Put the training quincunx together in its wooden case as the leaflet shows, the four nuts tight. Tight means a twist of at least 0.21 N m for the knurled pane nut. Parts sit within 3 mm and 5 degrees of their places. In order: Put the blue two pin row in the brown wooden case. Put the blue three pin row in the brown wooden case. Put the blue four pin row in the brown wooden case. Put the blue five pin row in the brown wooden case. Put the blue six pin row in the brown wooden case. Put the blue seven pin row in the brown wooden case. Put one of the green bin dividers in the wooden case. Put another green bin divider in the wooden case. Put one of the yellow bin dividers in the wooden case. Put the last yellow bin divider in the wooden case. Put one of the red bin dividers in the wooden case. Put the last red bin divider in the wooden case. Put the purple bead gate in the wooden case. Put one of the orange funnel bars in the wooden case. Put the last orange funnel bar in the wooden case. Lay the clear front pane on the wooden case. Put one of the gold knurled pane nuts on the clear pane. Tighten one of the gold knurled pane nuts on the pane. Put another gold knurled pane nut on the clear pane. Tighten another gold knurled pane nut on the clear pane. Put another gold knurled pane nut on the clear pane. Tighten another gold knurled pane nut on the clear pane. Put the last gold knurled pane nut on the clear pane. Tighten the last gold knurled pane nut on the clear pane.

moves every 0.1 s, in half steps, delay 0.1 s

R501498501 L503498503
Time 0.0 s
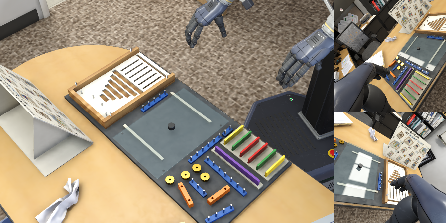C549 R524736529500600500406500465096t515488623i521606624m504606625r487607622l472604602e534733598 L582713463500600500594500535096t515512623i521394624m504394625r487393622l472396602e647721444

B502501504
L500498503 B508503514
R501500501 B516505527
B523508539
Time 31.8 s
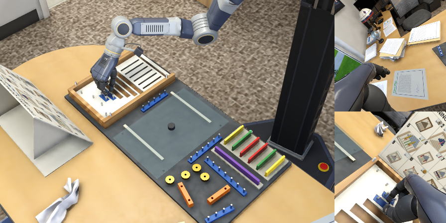C549 R436785520498600497436497424001t515535625i516559626m507544565r490542558l478541553e523753563 L624694407500600500558500582096t515512623i521394624m504394625r487393622l472396602e689702428

R510446488500498500500m499500504r500500504
R522452471500496500500r499500503l500500502
R537464451500492500500m500500502r500500502l500500502
R553478431500488500500m500500502r500500502
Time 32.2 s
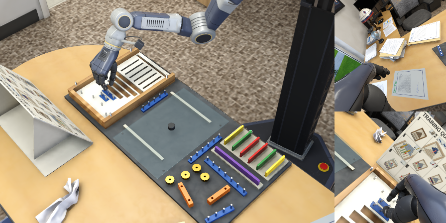C549 R438775517498600497437497423004t515533625i516560626m506544570r490541563l479540557e521752563 L624694407500600500558500582096t515512623i521394624m504394625r487393622l472396602e689702428

R564490414500484500500m500500502e512510483
R570496403497480500500m500500502l500499501e512508483
R572498401497478500500m500500502r500499501
R573500400499476501500
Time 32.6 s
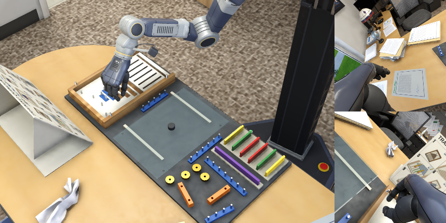C549 R450772501498600497445497417003t515534625i516560626m506544572r490541565l479540559e524754559 L624694407500600500558500582096t515512623i521394624m504394625r487393622l472396602e689702428

R573500400499474501500
R575500399499472499500
R573498400497470500500
R573498400497468500500e471488472
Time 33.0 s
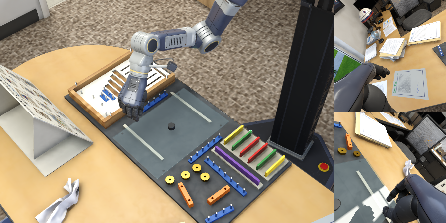C549 R468772475499600496464496407003t515534625i516560626m506544574r490540566l478539560e523755553 L624694407500600500558500582096t515512623i521394624m504394625r487393622l472396602e689702428

R573500400497468500500e464484468
R572500401497468500500
R573498400497466500500
R573498400497466500500
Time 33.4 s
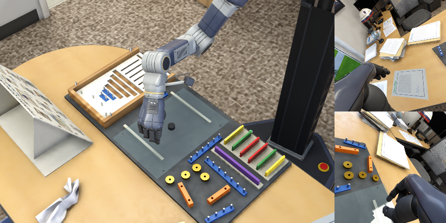C549 R484772452500600495488495401003t515534625i516560626m506544574r490540566l478539560e516752545 L624694407500600500558500582096t515512623i521394624m504394625r487393622l472396602e689703428

R572498401497468500500
R572498401497470500500
R573498400496470501500e478462422
R573498400496472501500
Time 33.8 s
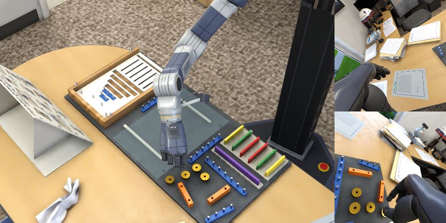C549 R501772430501600494514494401003t515534625i516560626m506544574r490540566l478539560e510746530 L624694407500600500558500582096t515512623i521394624m504394625r487393622l472396602e689702428

R570498403496474498500
R563502412496476498500
R553506425497478500500
R540512443497482500500
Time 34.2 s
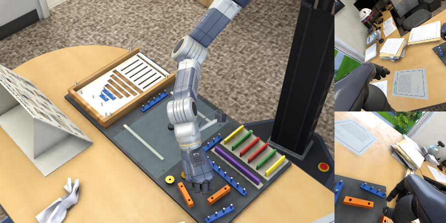C549 R517772408503600493534493406004t515533625i516560626m506544574r490540566l478539560e509737511 L624694407500600500558500582096t515512623i521394624m504394625r487393622l472396602e689702428

R526518461497486500500
R513520479497490500500
R504516493497492500500
R499510499
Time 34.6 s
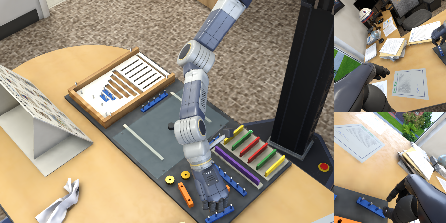C549 R524776398503600493545492411003t515533625i516560626m506544574r490540566l478539560e514732501 L625694407500600500558500582096t515512623i521394624m504394625r487393622l472396602e689702428

R499504501
hold
R500500503
hold
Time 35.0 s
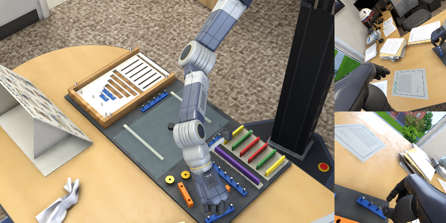C549 R524778397503600492546491412003t515533625i516560626m506544574r490540566l478539560e514732500 L624694407500600500558500582096t515512623i521394624m504394625r487393622l472396602e689702428

hold
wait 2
R500498506
hold
R498498504
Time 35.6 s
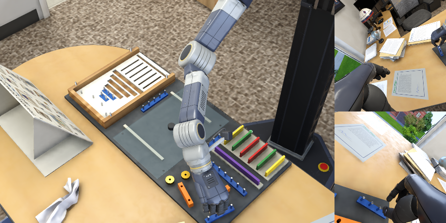C549 R524778398503600492546491412004t515533625i516560626m506544574r490540566l478539560e514732500 L624694407500600500558500582096t515512623i521394624m504394625r487393622l472396602e689702428

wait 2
R500506503
R500516503
R500524503
R498528504
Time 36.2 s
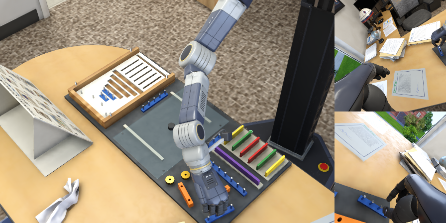C549 R524780398503600492546492412004t515533625i516560626m506544574r490540566l478539560e515733500 L624694407500600500558500582096t515512623i521394624m504394625r487393622l472396602e689702428

R498528504
R500524503t500505500i500495500
R500518503
R500512503t500506500i501494500
